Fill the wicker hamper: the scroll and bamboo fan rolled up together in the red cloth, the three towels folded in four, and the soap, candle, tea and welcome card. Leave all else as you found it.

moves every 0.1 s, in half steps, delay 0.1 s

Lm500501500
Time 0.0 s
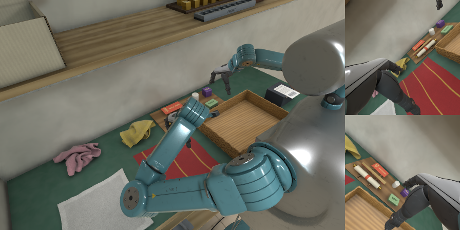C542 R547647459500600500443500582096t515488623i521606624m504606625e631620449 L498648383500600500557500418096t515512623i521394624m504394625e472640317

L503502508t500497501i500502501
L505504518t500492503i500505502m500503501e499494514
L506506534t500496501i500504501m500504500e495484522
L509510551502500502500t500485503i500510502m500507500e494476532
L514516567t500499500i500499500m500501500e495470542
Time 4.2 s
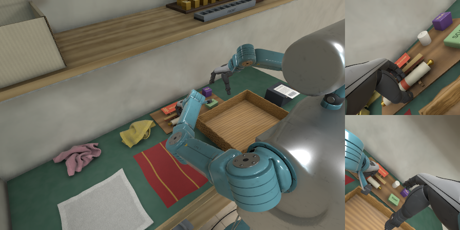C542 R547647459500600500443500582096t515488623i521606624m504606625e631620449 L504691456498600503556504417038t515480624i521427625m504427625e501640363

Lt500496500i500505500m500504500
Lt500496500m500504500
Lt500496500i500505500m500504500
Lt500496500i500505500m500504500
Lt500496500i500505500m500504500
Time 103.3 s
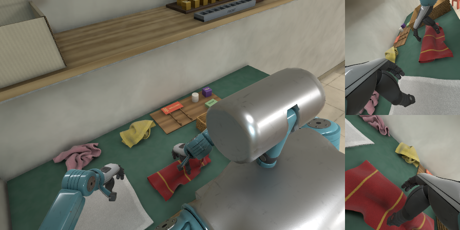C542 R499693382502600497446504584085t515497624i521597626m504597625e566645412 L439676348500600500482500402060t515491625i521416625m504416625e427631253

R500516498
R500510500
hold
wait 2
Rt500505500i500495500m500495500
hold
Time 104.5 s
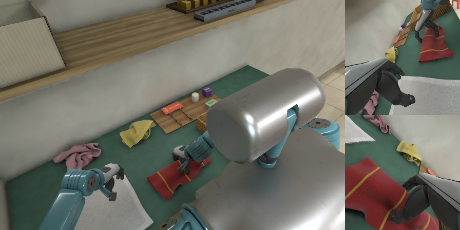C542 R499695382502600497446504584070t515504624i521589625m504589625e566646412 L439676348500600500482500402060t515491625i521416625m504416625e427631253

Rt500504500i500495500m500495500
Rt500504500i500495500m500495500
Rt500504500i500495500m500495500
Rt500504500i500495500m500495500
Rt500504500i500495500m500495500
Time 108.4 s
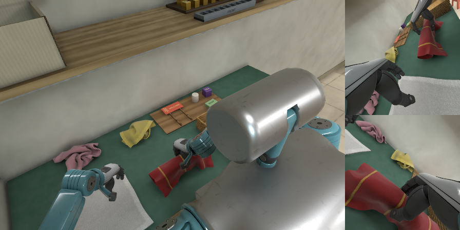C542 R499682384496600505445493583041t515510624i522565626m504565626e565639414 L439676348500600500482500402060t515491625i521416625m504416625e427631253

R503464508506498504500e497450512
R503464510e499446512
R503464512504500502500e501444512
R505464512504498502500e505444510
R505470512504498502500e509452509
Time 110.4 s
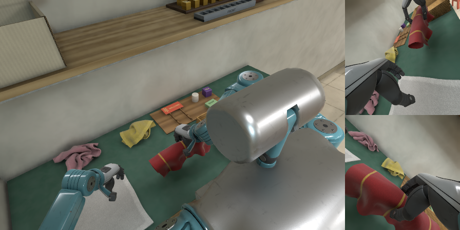C542 R501668389492599512444486582041t515510624i522565626m504565626e567619418 L439676348500600500482500402060t515491625i521416625m504416625e427631253

R518488527502498502500
R522484537504498502500
R531482546504498504500
R536482554504498504500
R540484558504498504500e579484513
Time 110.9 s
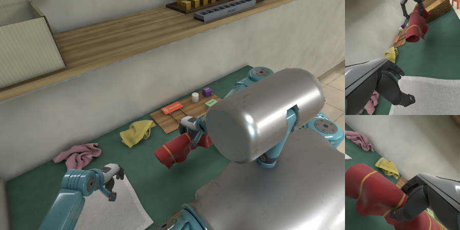C542 R507664400489598514443482580041t515510624i522565626m504565626e581617422 L439676348500600500482500402060t515491625i521416625m504416625e427631253

R542488555504500502500
R544492553504500502500
R544498553504500502500
R546500555504500502500
R548500555504500502500
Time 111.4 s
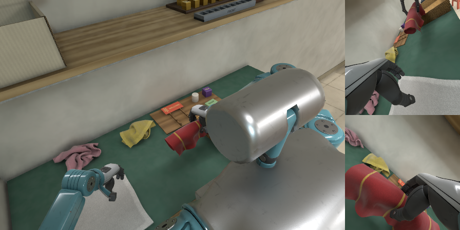C542 R519662415487598518443478579040t515510624i522565626m504565625e602616423 L439676348500600500482500402060t515491625i521416625m504416625e427631253

R550500553e585498486
R550500553502500502500e581496481
R550500553502500502500e581500477
R550502555502500502500e576504473
R552502553502500502500e572504469
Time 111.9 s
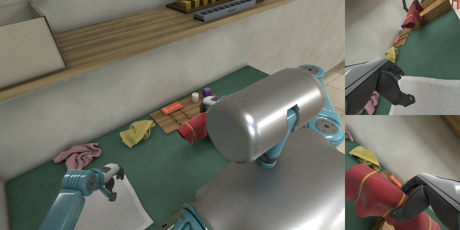C542 R530662428486597520443475579040t515510624i522565626m504565625e620616420 L439676348500600500482500402060t515491625i521416625m504416625e427631253

R552502553504500502500
R551502551
R551502551502500502500
R549500549502500502500
R549502549504500502500
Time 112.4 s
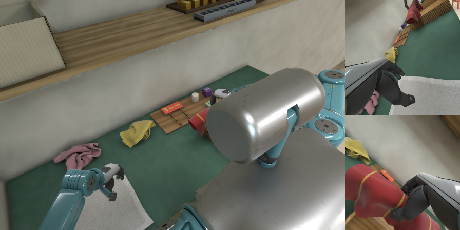C542 R545663443484596522443472578040t515510624i522565626m504565625e640618409 L439676348500600500482500402060t515491625i521416625m504416625e427631253

R547502549504500504500
R547504547504500504500
R549508547504500504500
R549516547504500504500
R549530547506500504500
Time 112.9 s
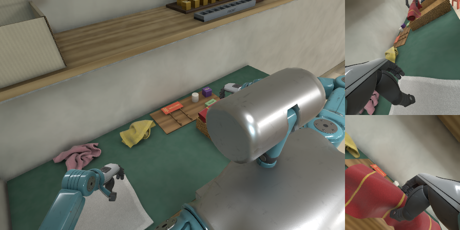C542 R556665455481595526444468576040t515510624i522565626m504565625e648619403 L439676348500600500482500402060t515491625i521416625m504416625e427631253

R545542543508500505500
R532550528508500505500
R517554513506502504500
R506556504504502504500
R502552500504500504500
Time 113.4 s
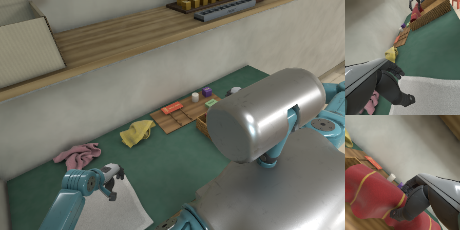C542 R564678463477592532446461575040t515510624i522565626m504565625e651621399 L439676348500600500482500402060t515491625i521416625m504416625e427631253

R500540498
R500528498
R500514498
R500504500
hold
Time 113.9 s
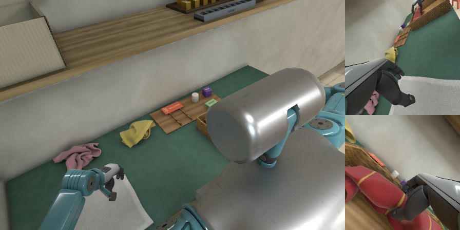C542 R564685463476591533446460574040t515510624i522565626m504565625e650622401 L439676348500600500482500402060t515491625i521416625m504416625e427631253

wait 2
R502500496
R506500494
R509500489
R511500483
R513500479
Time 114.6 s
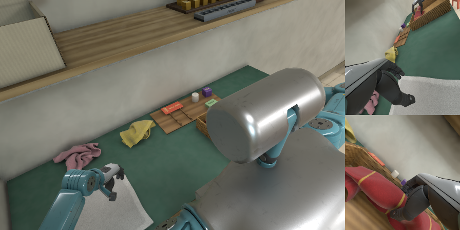C542 R566685461476591533446460574040t515510624i522565626m504565625e652622399 L439676348500600500482500402060t515491625i521416625m504416625e427631253

R515502477
R515502477
R515504477
R515506479
R515506479
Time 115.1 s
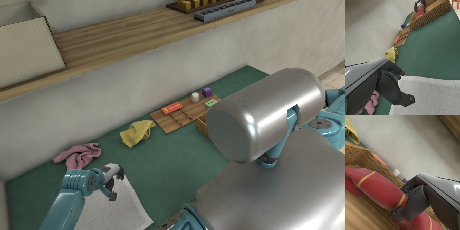C542 R569685456476591533446459574040t515510624i522565626m504565625e655621395 L439676348500600500482500402060t515491625i521416625m504416625e427631253

R513508481
R511508483
R507508488
R506506494
R504502498
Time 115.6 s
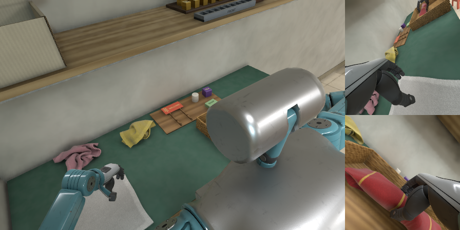C542 R572688451476591533446460574040t515510624i522565626m504565625e657620392 L439676348500600500482500402060t515491625i521416625m504416625e427631253

hold
hold
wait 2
R502500496
R504500494498500498500
R507502489494500494500
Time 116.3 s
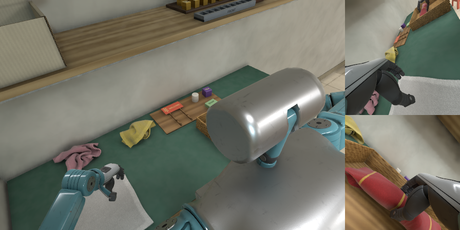C542 R573688450476592532446460574040t515510624i522565626m504565625e658620392 L439676348500600500482500402060t515491625i521416625m504416625e427631253

R509502485491500493500
R513502481489500493500e507498486
R517504479487500491500e509498483
R517504477485500491500e509496487
R517504477485500489500e507496489
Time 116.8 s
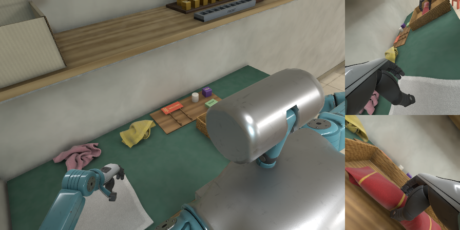C542 R577689446483596524444471577040t515510624i522565626m504565625e660619389 L439676348500600500482500402060t515491625i521416625m504416625e427631253

R515506477485500489500
R515508477485498489500
R517506479483500489500
R517506479483500489500
R515506479485500489500
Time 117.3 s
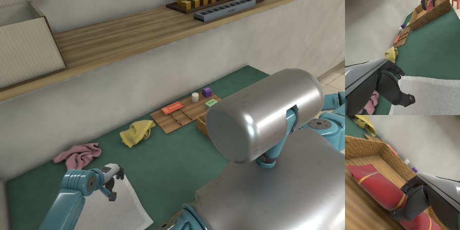C542 R581691439493599510441488580040t515510624i522565626m504565625e661618387 L439676348500600500482500402060t515491625i521416625m504416625e427631253

R513508479485500489500
R513508481483500489500
R511508483481500487500
R511506485483500489500
R509506487487500491500
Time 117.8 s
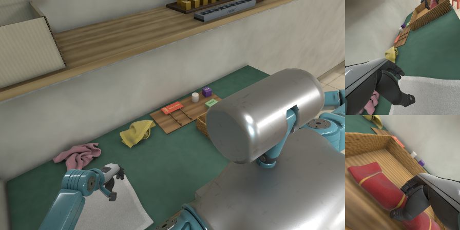C542 R585693433503600495441506580041t515510624i522565626m504565625e660617388 L439676348500600500482500402060t515491625i521416625m504416625e427631253

R507504491491500493500
R504504494494500494500
hold
hold
hold
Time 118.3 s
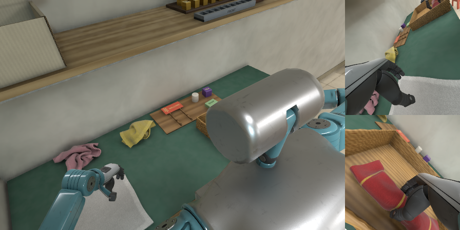C542 R587694431508599489441514580041t515510624i522565626m504565625e660618389 L439676348500600500482500402060t515491625i521416625m504416625e427631253

hold
R502500498
R502502496
R504504496
R504504496
R504504496
hold
